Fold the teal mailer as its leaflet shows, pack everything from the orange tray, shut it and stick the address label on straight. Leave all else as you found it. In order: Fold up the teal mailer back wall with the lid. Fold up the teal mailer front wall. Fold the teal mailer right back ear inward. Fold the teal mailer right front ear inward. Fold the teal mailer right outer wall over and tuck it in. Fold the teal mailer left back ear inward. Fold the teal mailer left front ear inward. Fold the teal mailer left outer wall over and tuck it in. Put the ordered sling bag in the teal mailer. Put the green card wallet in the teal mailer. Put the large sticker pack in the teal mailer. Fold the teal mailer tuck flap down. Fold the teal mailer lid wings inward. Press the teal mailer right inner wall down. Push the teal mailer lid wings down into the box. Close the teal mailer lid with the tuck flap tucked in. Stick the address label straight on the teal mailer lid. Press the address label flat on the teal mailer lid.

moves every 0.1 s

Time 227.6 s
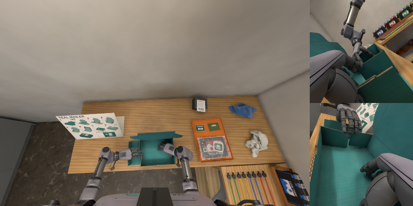C568 R522743232476594477417492555096t515485621i526605625m505606625r484606622l460602603e549645175 L462737228552585507416553489096t514518621i526394624m505394625r484394622l461401604e424644179 E500569

Lt501490503
Lt501491503
L503499499500500496500t501491503
L503493499500500494500
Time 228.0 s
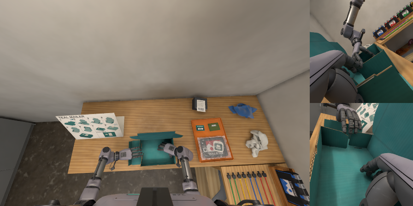C568 R522743232476594477417492555096t515485621i526605625m505606625r484606622l460602603e549645175 L462737228552585507416553489096t515514622i526394624m505394625r484394622l461401604e424644179 E500569

L503487499501500493500t502492503
L502485499501500494500
L503485499501500494500t502490503
L504484500501500493500t502490503
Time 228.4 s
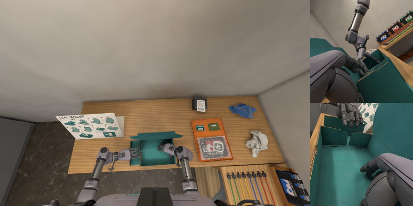C568 R522743232476594477417492555096t515485621i526605625m505606625r484606622l460602603e549645175 L462731228558581508420559490096t514514622i526394624m505394625r484394622l461401604e421643177 E500569

L507482500500500492500t502490503
L509479500501500491500t502490503
Rr502481504 L512480499501499491500t502490503
L513482500501499492500t502490503
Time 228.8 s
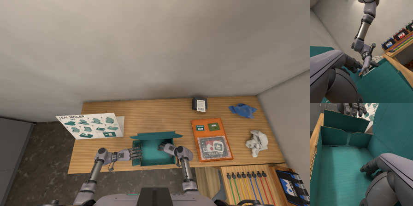C568 R522743232476594477417492555096t515485621i526605625m505606625r484606622l460602603e549645175 L465723228566575509426566491096t515513623i526394624m505394625r484394622l461401604e420641175 E500569

L505492500500500496500
L493504499499500501500
L484518498500500501500
L481529497500500498500t501497501
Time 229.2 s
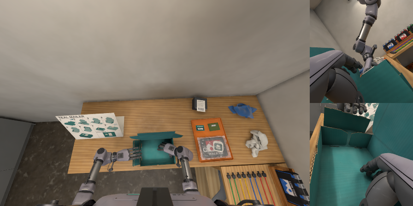C568 R522743232476594477417492555096t515485621i526605625m505606625r484607622l460602603e549645175 L463723228567573509427568491096t515507625i526394624m505394625r484394622l461401604e418642176 E500569

L490529499500500495500t501499500
L503522500501500493500t501499500
L515508500501500493500t502498501
L521495501501500492500t502493502
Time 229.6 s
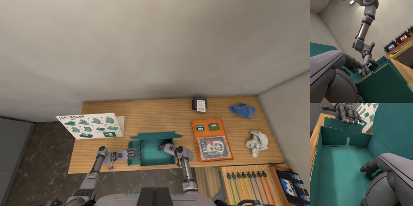C568 R522743232476594477417492555096t515485621i526605625m505606625r484606622l460602603e549645174 L461732228572569510432573491096t515520620i526394624m505394625r484394622l461401604e421646189 E500569

Rr502481503 L522485501501500490500t502487505
L523478501501500488500t503480507
L525479501501500486500t503475509
L527483501502499485500t503470511
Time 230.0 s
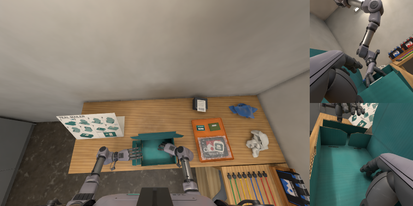C568 R522743233476595478417492555096t512484621i526605625m505606625r484602622l460602603e550645174 L466724228578561509439579492096t515527616i526394624m505394625r484394622l461401604e422646185 E500569

Rr501486503 L527488502502499485500t503468511
L525492501502500485500t503465511
Rt500508502r501493502 L521497501502500487500t503463511
Rt502508502r500496502 L518501501t502465509
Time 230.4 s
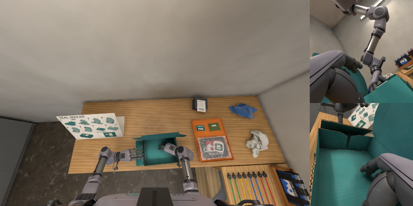C568 R523743234477595479417491555096t508485621i526605625m505606625r485596623l460602603e550645174 L471719228584553510448585493096t516514622i526394624m505394625r484394622l461401604e424646185 E500569

Rt503508502r500499502 Lt501471506
Rt504507502r500500502 L511503500t500492500
Rt505505502r500500501 Lt500505499
Rt506504501r500500501 Lt499511499
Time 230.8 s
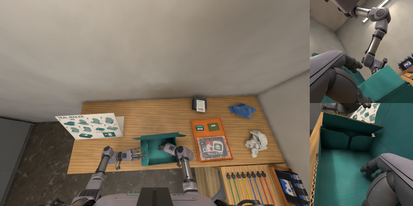C568 R523743233477595478416492554096t510488622i526605625m505606625r485599624l460602603e549645174 L475719229587548511453588494079t517488627i526394624m505394625r484394622l461401604e426648188 E500569

Rt506504501r500502500 Lt499514498
Rt507504501r500504500 Lt499514497
Rt508503501r500504500 Lt499513497
Rt508502501r500505500 Lt499511497
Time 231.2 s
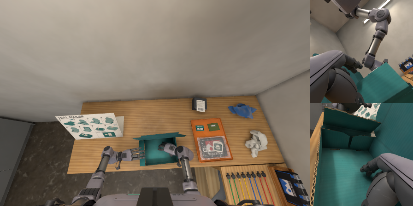C568 R523743233478595478416492553096t511489622i526605625m505606625r484600623l460602603e549645174 L475719229588547511454588494095t516504625i526394624m505394625r484394622l461401604e426648189 E500569

Rt509502501r499506499 Lt500507498
Rt508502501r499508499 Lt500503499
Rr499508499
Rt504503501r499506499
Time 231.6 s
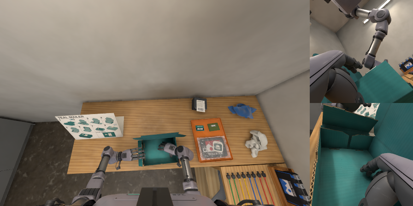C568 R523743233477595478416492554096t517488622i526605625m505606625r484606622l460602603e549646175 L475719229588547511454588494096t515515622i526394624m505394625r484394622l461401604e426648189 E500569

Rt503503501
Rt500503501 Lt500498501
Lt500497501
Rt498504501r500499500
Rt497504501 Lt500496501
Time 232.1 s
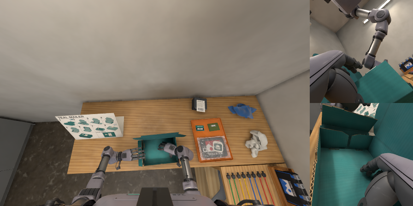C568 R523743233477595477416493554096t519488622i526605625m505606625r484609621l460602603e549646175 L475719229588547511454588494096t515515622i526394624m505394625r484394622l461401604e426648189 E500569

Rt497504501r500498501
Rt496504501r500497501 Lt500496501
Rt495504501r500496502
Lt500496501
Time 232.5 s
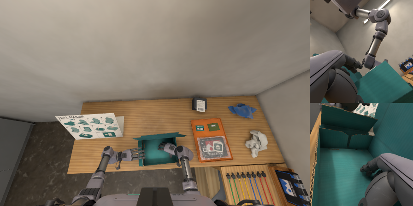C568 R523743233477595477417493555096t518487622i526605625m505606625r484609621l460602603e549646175 L475719229588547511454589494096t515513622i526394624m505394625r484394622l461401604e426648189 E500569

Rt494505501r500496502
Rr500495502 Lt500496501
Rt494505500
Rt493505500r501494502 Lt500496501
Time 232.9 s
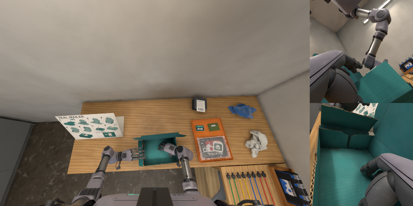C568 R523743233477595477417493555096t518488622i526605625m505606625r484609621l460602603e549645175 L475719229588547511454589494096t515512623i526394624m505394625r484394622l461401604e426648189 E500569

Lt500496501
Rt492505501r501493503 Lt500495501
Rr501492503
Rt492506501r501491503
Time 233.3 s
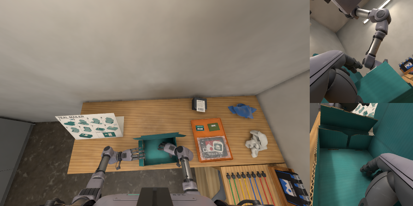C568 R523743233477595477417493556096t517487622i526605625m505606625r484609621l460602603e549645175 L475719229588547511454589494096t515509623i526394624m505394625r484394622l461401604e426648189 E500569

Rt492506501
Rt491506501r501491503 Lt500499500
Rt491507501 Lt500499500
hold
Rt490507500r501490503
hold
Rr501489503
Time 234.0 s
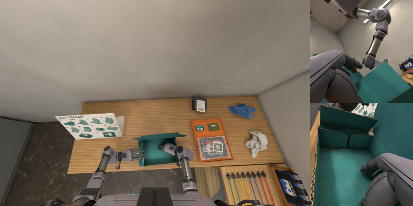C568 R523743233477595477418493556096t517487622i526605625m505606625r484609621l460602603e549645174 L475719229588547511454589494096t515509623i526394624m505394625r484394622l461401604e426648189 E500569

Rt490507501r501488503
Rr501487504 Lt501498500
Rt489508501
Rr501487504
Rt489508501r501487503
Rt489507500
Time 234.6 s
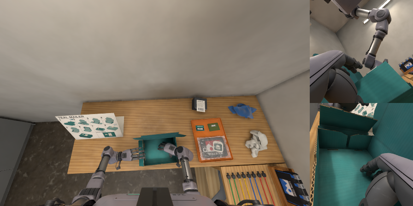C568 R523743233476595478418493557096t516486622i526605625m505606625r484608621l460602603e549645174 L475719229588547511454588494096t516509623i526394624m505394625r484394622l461401604e426648189 E500569

Rr501486503
hold
Rt488507500r501485503
hold
Rr502484504
hold
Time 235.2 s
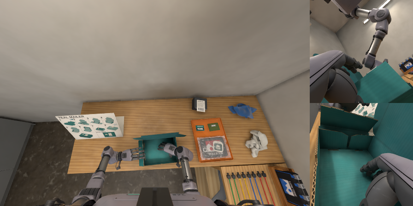C568 R523743233477594477418493556096t514487622i526605625m505606625r484607621l460602603e549645174 L475719229588547511454588494096t516509623i526394624m505394625r484394622l461401604e426648189 E500569

hold
hold
Rr501485504
Lt500499501
Rr501484504
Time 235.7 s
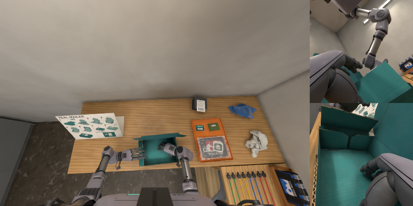C568 R522743233476595477417493556096t514487622i526605625m505606625r484607622l460602603e549645174 L475719229588547511454588494096t516510623i526394624m505394625r484394622l461401604e426648189 E500569

Rt491507500
Lt500498500
Rt491507501
hold
L500499499499499502500
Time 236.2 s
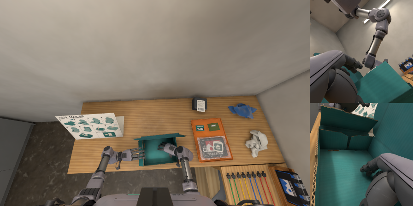C568 R522743233476594478418492556096t514485621i526605625m505606625r484606622l460602603e549645174 L475719229588547511453588494096t516509623i526394624m505394625r484394622l461401604e426648189 E500569

Rr501485503 L500498499499498505500
L500498498499498506500
L501500499499498505500
Rt492508501 L503505500500498504500
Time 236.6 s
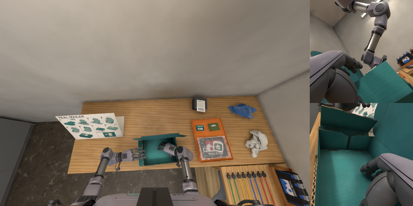C568 R522743233476594478418492556096t514486622i526605625m505606625r484606622l460602603e549645174 L475719229583554513447584491096t515509623i526394624m505394625r484394622l461401604e426646183 E500569

Rr501485502 L506508500
L509504500500500498500
L511499500500500495500
L512496500501500494500
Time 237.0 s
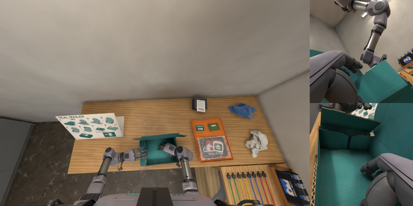C568 R522743233476594477417493556096t514486622i526605625m505606625r484606621l460602603e549645174 L479720229585551514450586491096t515509623i526394624m505394625r484394622l461401604e428647184 E500569

L511496500501500494500
Rr501485504 L507498500501500496500
hold
L500500499500500499500
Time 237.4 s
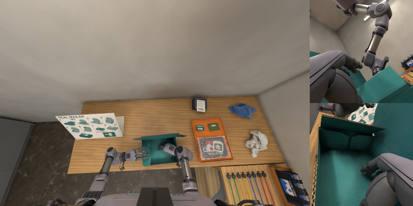C568 R522743233476594477417493556096t514487622i526605625m505606625r484607621l460602603e549645174 L481719229587547515453588493096t515510623i526394624m505394625r484394622l461401604e430648186 E500569

Rt492507500
hold
Rt493507500
Rt493507501
hold
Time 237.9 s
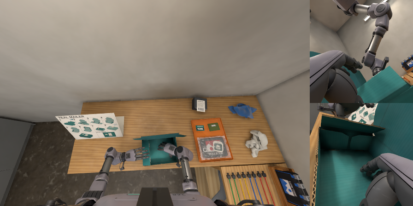C568 R522743233477595477417493556096t515486622i526605625m505606625r484607621l460602603e549645174 L481719229587547514454588493096t515510623i526394624m505394625r484394622l461401604e430648186 E500569

Rr502484504
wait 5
Lt501498501
hold
Rr501485503
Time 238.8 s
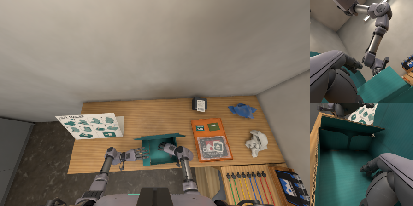C568 R522743233476594478417492556096t515486622i526605625m505606625r484606622l460602603e549645174 L481719229587547514454588493096t515510623i526394624m505394625r484394622l461401604e430648186 E500569

Lt500493502i500503501m500503500r500503500l504516505
L501502498499502500500t500494502i499506501m500507500r501507500l504518505
L502503497499503500500i499509501m500509500r501509500l503514503
L501503498t500498500i499510500m500510500r501510500
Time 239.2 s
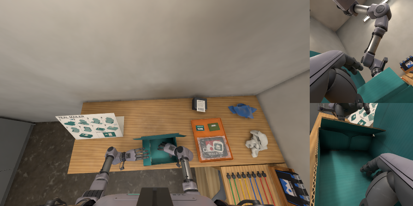C568 R522743233476594478417492556096t515486622i526605625m505606625r484606622l460602603e549645174 L482720229587547512453588493090t514506624i525401626m505400625r485401622l465418609e431648187 E500569

Rt493507501 L499504498499502499500t501499500i499510500m500510500r501510500
Rr501486503 L499504498t501500500i499510500m500511500r501511500
L500504498499501500500i499510500m500511500r501511500
L500504497499501501500t501495501i500499500m500499500r500504500l499497500
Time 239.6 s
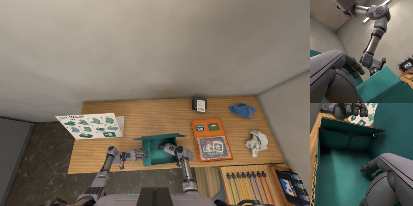C568 R522743233476594478417492556096t515486622i526605625m505606625r484606622l460602603e549645174 L481721228588547510454588493076t514506624i524415626m505414625r486415622l465419609e431649190 E500569

L500503498t501483501i500504500m500501500r500502500l500498500
L500504498499502501500t502470500i499510499m500504499r500501500
L500504498t502461497i499517499m500509499l500501500
L501503499500501501500t503463495i499515498m500510499r500503500l500502500
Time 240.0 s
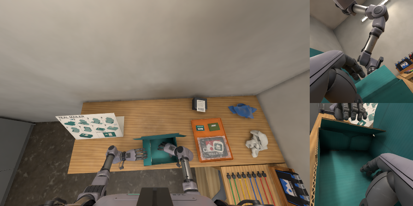C568 R522743233476595478417492556096t515486622i526605625m505606625r484606622l460602603e549645174 L480723227587549507451587493054t514491625i523425625m505419625r486417622l464417609e431649192 E500569

L503502499500500503500t503465493i499513498m500511499
Rr501487503 L506503500499500506500t502501499i501490501m500498501l500502500
L508505500498500509500t502505500l500501500
L509507500498500513500t502508500
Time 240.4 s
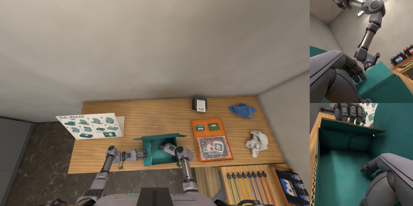C568 R522743233476595478417492556096t515486622i526605625m505606625r484606622l460602603e549645174 L481725227581558506443581492046t514484624i523424625m505422625r486419622l465419609e431648187 E500569

L507508499498500515500t501506500
Rr501487503 L505507499497500516500t501504500m500499500
Rr501487503 L502506500497500516500t501502500i500499500
L500505499497500515500t500499500
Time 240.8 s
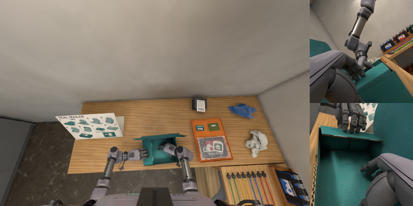C568 R522743233476594477417492556096t515486622i526605625m505606625r484606622l460602603e549645174 L482729227565576503425565489055t516490624i523420625m505419625r486419622l465419609e435646177 E500569

Rr501487503 L500505499497500515500t499498500
L499504499498500514500t499497500
L498503500498500512500
L497504500498500512500m500501500
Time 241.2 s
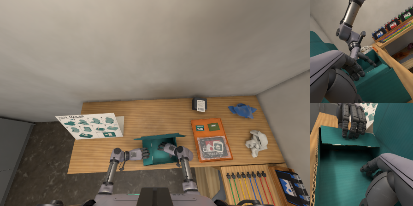C568 R522743233476594477417493556096t515487622i526605625m505606625r484606622l460602603e549645174 L481731227549587500413548487053t515487624i524420625m505418625r486419622l465419609e440644171 E500569

L496504499499500511500m500502500
L496504499499500511500
L495505499498500511500
L496505499498500511500
